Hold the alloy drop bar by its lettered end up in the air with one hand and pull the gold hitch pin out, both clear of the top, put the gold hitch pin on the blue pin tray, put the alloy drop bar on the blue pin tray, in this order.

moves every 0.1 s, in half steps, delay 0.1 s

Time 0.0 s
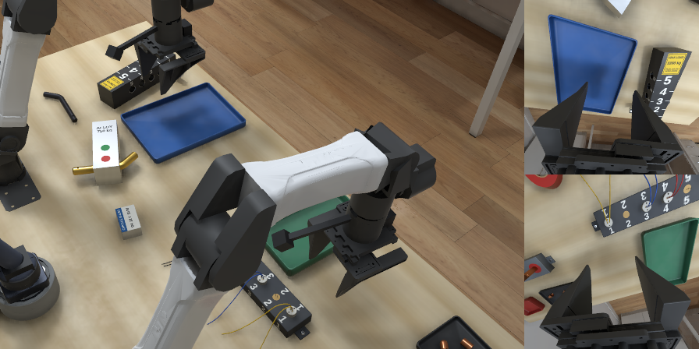C546 R534693383497600499442499582075 L450694505499600498444501583075

hold
L499500497499504497500
L498500492500510496500
L494500487499520495500
L488498484498530492500
L488496481495536488500
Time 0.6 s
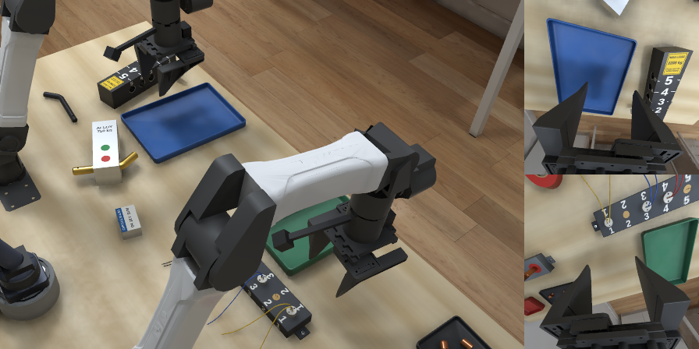C546 R534693383497600499442499582075 L449695504500600497450502587075

L486496480496540486500
L485498478496542486500
L484500475496544486500
L483502477496544486500
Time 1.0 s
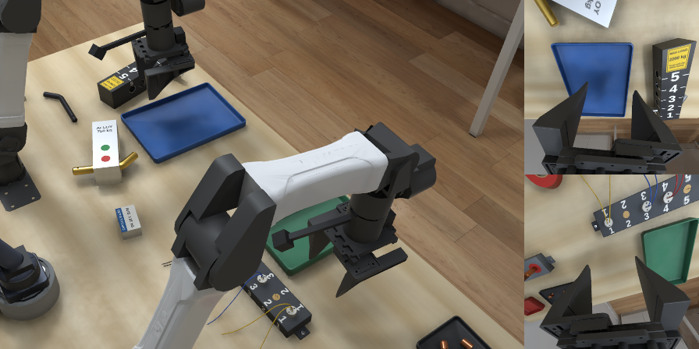C546 R534693383497600499442499582075 L447695500506600494473507596075

L482500478496544486500
L484500479496544486500
L484500479496546486500
L485502478496546486500
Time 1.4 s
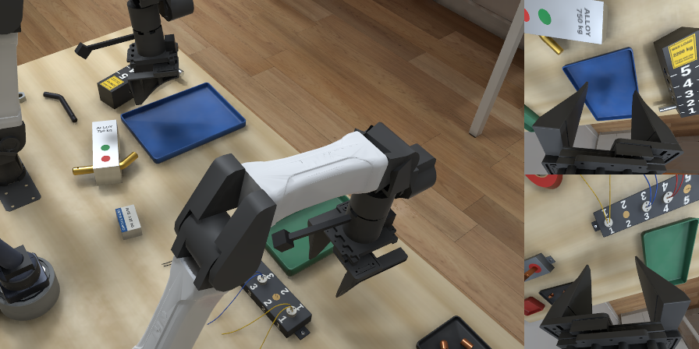C546 R534693383497600499442499582075 L443696497510599489501511599075

L485502478496546486500
L485502478496544486500
L484502479498542487500
L482502476495542488500
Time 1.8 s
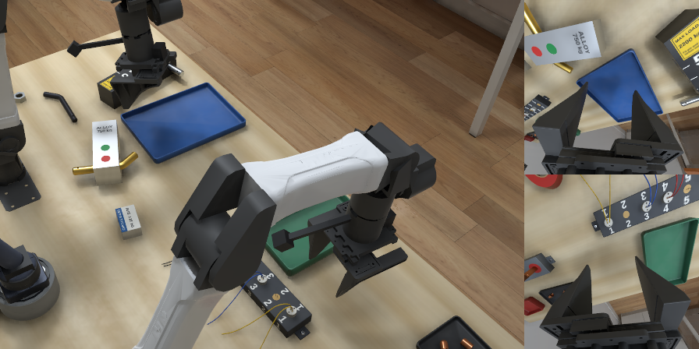C546 R534693383497600499442499582075 L440697493514598483530512595075

L478502474494544490500
L477502473494544490500
L476502474494544490500
L477502475495544488500
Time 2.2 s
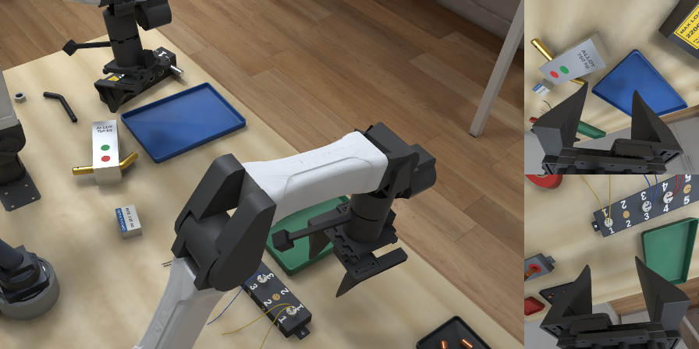C546 R534693383497600499442499582075 L436697490514596477555512583075

L477502475494544487500
L477502475494544487500
L477502475494544490500
L476502477494542490500
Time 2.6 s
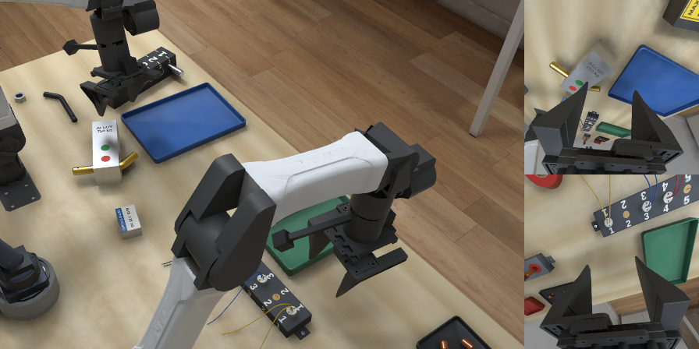C546 R534693383497600499442499582075 L433698486514594470577509564075

L476502477494542490500
L477502475494542487500
L479502476494542490500
L481504477494538490500
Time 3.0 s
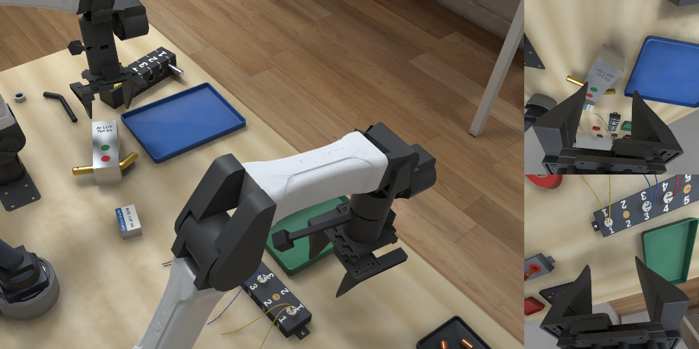C546 R534693383497600499442499582075 L430698482511593464591505540075

L481504480495532493500
L484502484495522493500
L490500490496514495500
hold
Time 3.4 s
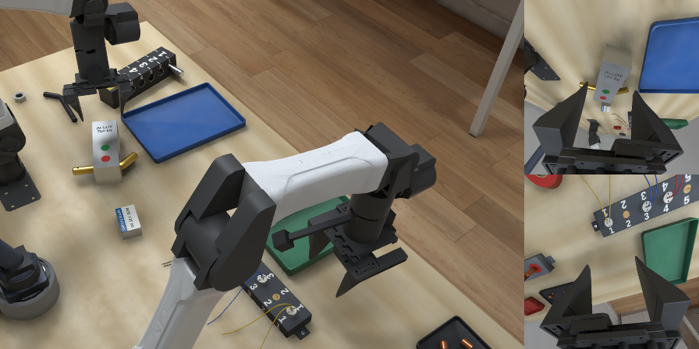C546 R534693383497600499442499582075 L427698480509591460597501522075

hold
hold
L500514493497504501500
L503526490496506500500
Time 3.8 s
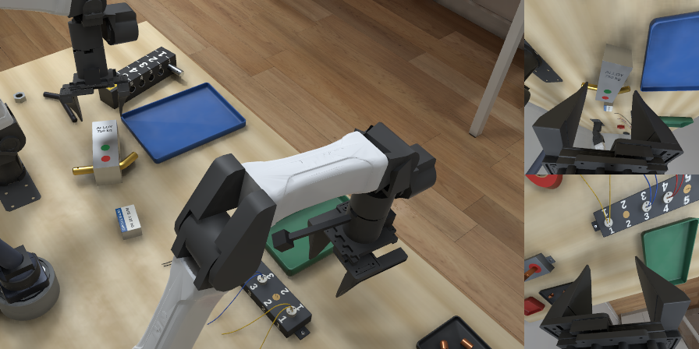C546 R534693383497600499442499582075 L427699480508591460598500520075

L504538489496508500500
L504546486496508500496
L502554485496508500500
L500556488496506500494
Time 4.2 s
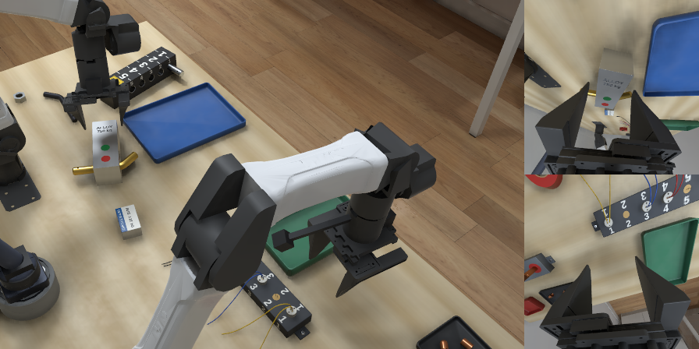C546 R534693383497600499442499582075 L428706478507591458599500516071

L501550491
L500540493497504501497
L500528493
L499518495
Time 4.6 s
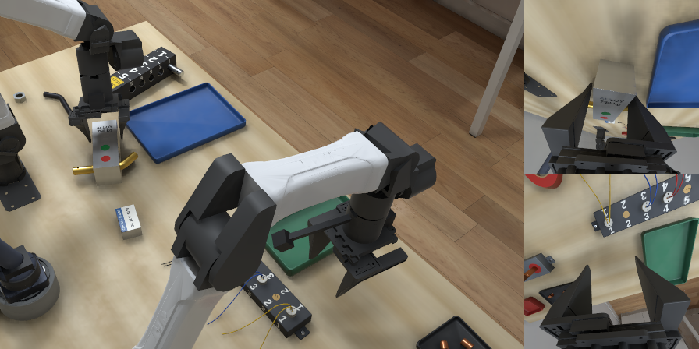C546 R534693383497600499442499582075 L428713478506590458599500515062

hold
hold
hold
L500506496498502499460
L500506496498502499460
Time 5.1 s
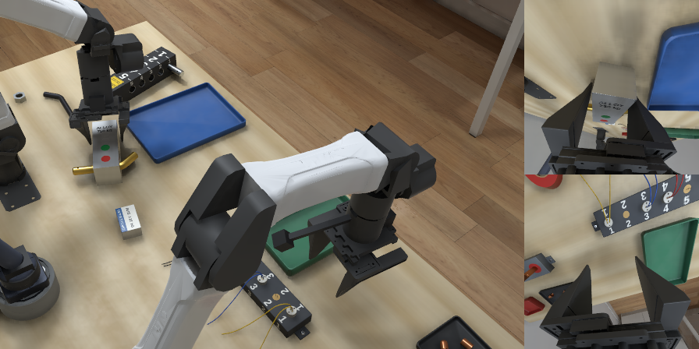C546 R534693383497600499442499582075 L428714478506590458599500514054

L499506495498500499460
L499506495497500501490
L499506495497502501490
L499506495497502501490
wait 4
R491498511504500500500 L504494493498500496500
R480496523509498501495 L509482492497500494500
R457494542515496502500 L511470488493500492500
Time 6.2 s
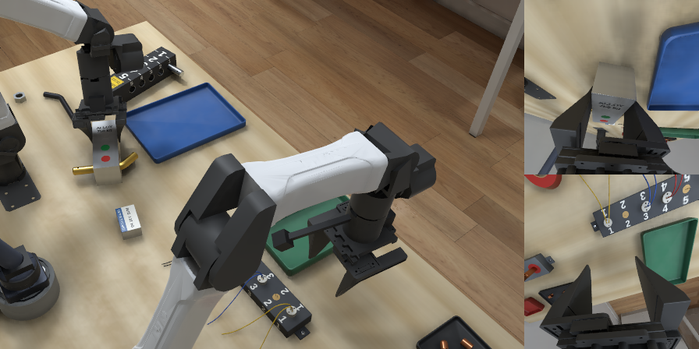C546 R533693384496600501442497581071 L428714477506590458599500514050

R436488563519494504494 L514458483490500490500
R422482580525492505500 L515444478488498489500
R416480586528490504494 L519430474487498486500
R411482587529490505500 L518422476489498487490
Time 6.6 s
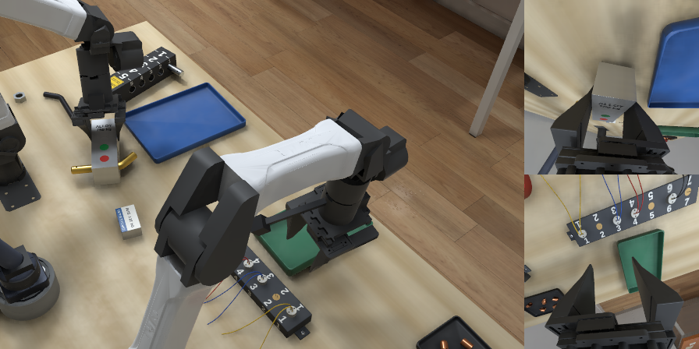C546 R519691399492598516437483576059 L428710477506590457599500514050

R403484588530490508495 L517418478489496487490
R404484586530490508500 L521418480492496486490
R405484584530490508495 L524420482495496485500
R404482586530490508500 L535420483499498481500
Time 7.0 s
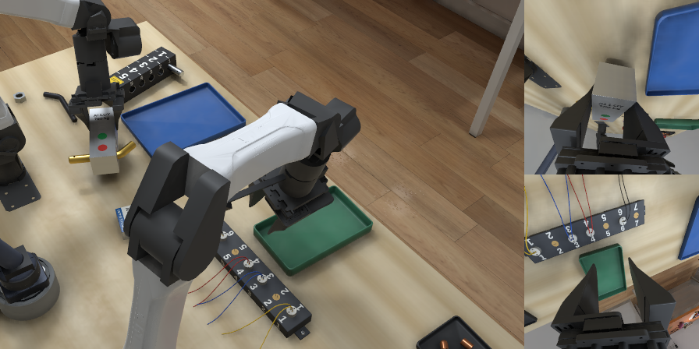C546 R504689413487594530434469569049 L429703477507590458599499515050

R401482588530490508495 L544418484501498478500
R403482588528490507500 L555418485504498472500
R405486584527488509494 L561420487506498469500
R405488584526488511500 L559424486507498467500
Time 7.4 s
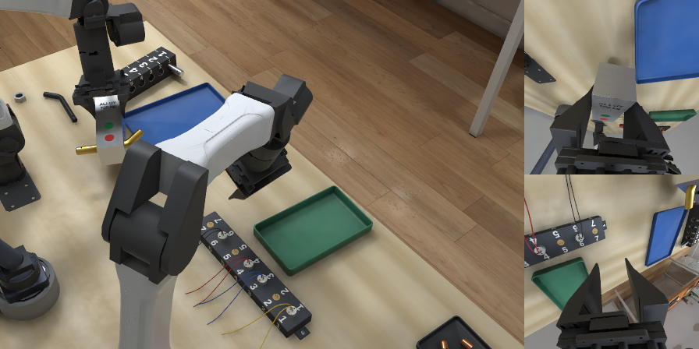C546 R488687430481587545432455558038 L434695477513593464599492514050

R403490588526488511495 L556428486506500469500
R405486588529490510500 L548434488503500471500
R408488588527490509496 L543438490500500472500
R408492583523490509500 L537444491499500474500
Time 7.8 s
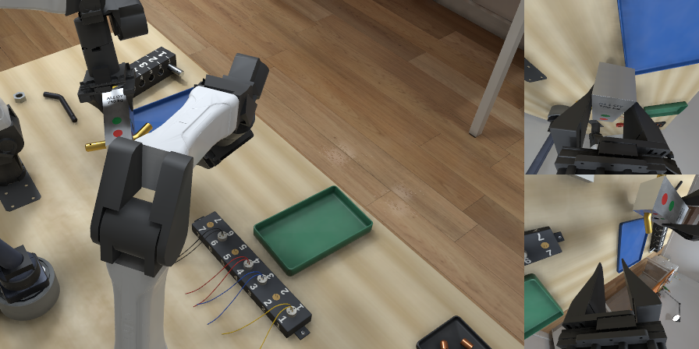C546 R472682446474576560431442543029 L438691477517593468598487514050

R412500576518490508500
R424498564515492506500
R441494554512496503500
R462490538
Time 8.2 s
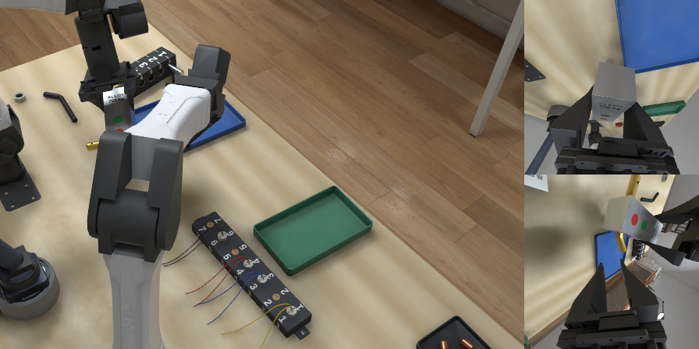C546 R458683457468569565431436535029 L439691477517593469598487514050

R478492526
R487496518
hold
hold
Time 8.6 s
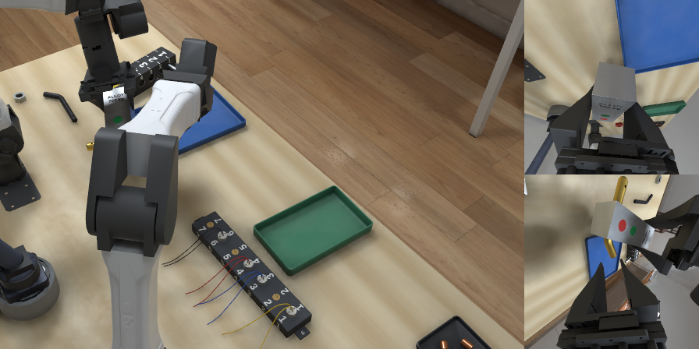C546 R455682459468568566431436534029 L439691477517593469598487514050

hold
R496506514502498497500
R496512519504496493500
R492520526506494490500
R489524531505494487500
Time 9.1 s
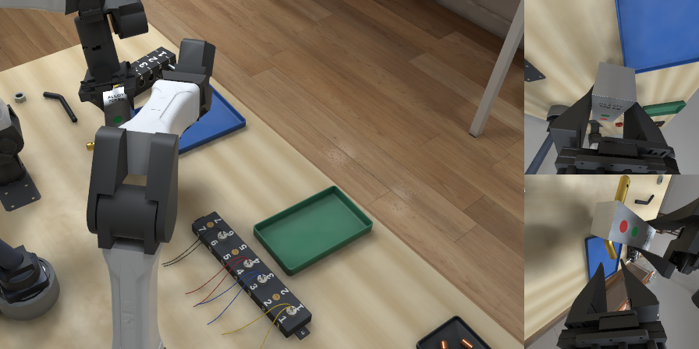C546 R455684461469569566429437532029 L439691477517593469598487514050

R487526534505494487500
R489526535506496490500
R490526533504496493500
R488526532
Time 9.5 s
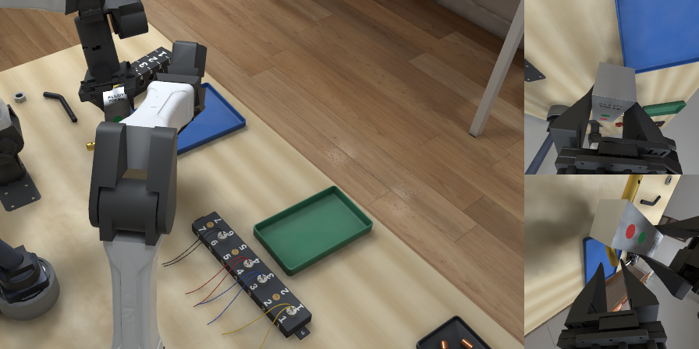C546 R453689465471569566425441529029 L439691477517593469598487514050

R488520528
R489516524503500499500
R492510518
R494508515
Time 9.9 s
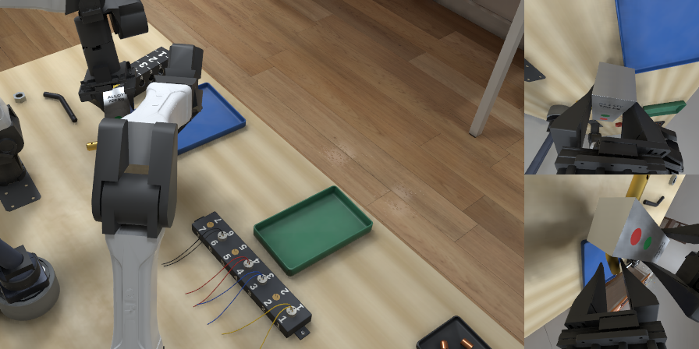C546 R452692468471569566424441529029 L439691477517593469598487514050

hold
R496500511
hold
hold
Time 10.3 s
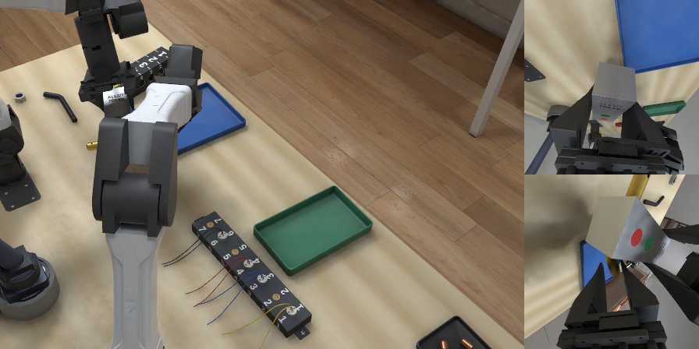C546 R451692469471569566424441528029 L439691477517593469598487514050

hold
R495504509500502500471
hold
hold
hold
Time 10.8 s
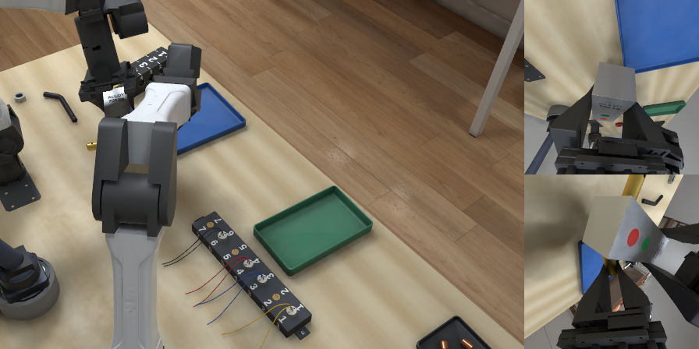C546 R452691469472569567425441529016 L439691477517594469598487514050

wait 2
R515500511502504497500 L517456487497500482500
R534492517506508494500 L500464484496502491500
R553480528511512488500 L477472480495504501500
R579468539517516487500 L455478474493504512500
R600462543520516486500 L449480473491504516500
R618454547521516484500 L445482471490504517500
